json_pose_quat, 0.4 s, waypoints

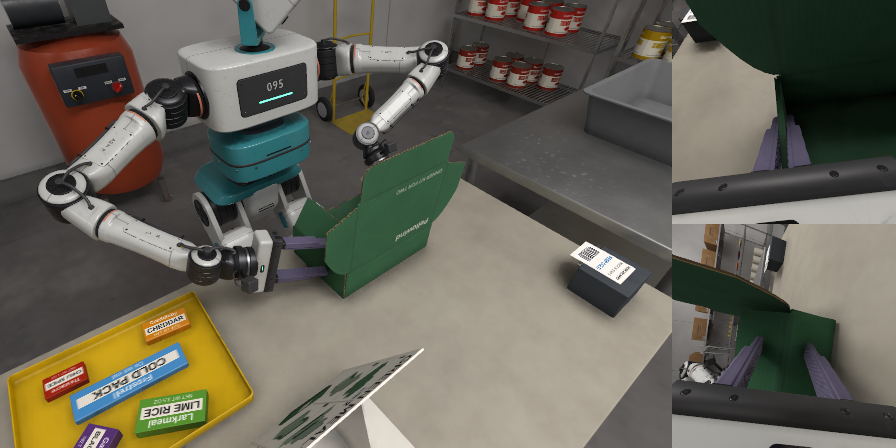R 506 -131 97, 28 92 -28, 0 -29 -96, 67. L 509 158 45, 75 -2 -66, -1 -100 1, 9. Base. Camera 999 -524 734, -58 49 -65, 64 76 1
{"right": {"position": [0.506, -0.131, 0.097], "rotation": [0.588, -0.796, 0.086, -0.115], "gripper": 0.067}, "left": {"position": [0.509, 0.158, 0.045], "rotation": [0.007, 0.911, -0.003, 0.411], "gripper": 0.009}, "base": [0.000, 0.000, 0.000]}

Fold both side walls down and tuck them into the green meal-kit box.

{"right": {"position": [0.506, -0.115, 0.089], "rotation": [0.403, -0.905, 0.060, -0.125], "gripper": 0.057}, "left": {"position": [0.508, 0.159, 0.034], "rotation": [-0.002, 0.913, -0.002, 0.408], "gripper": 0.001}}
